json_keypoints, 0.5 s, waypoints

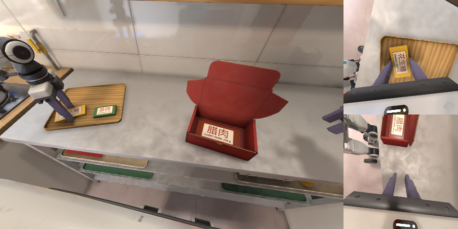R 442 -381 146, 4 26 -97, 99 -15 0, 30. L 413 510 19, 0 0 -100, 82 57 0, 57. Base. Head 12 50. Camera 145 15 436, 63 13 -77, 20 -98 0
{"right": {"points": [436.5, -412.1, 261.9, 416.9, -377.4, 146.0, 466.3, -385.1, 146.1]}, "left": {"points": [413.1, 510.5, 138.7, 444.6, 532.5, 18.6, 381.0, 488.2, 18.8]}, "base": [0.0, 0.0, 0.000], "head": [0.201, 0.873]}

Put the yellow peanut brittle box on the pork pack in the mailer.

{"left": {"points": [418.5, 468.5, 172.8, 448.5, 485.2, 53.0, 390.4, 451.4, 52.6]}}
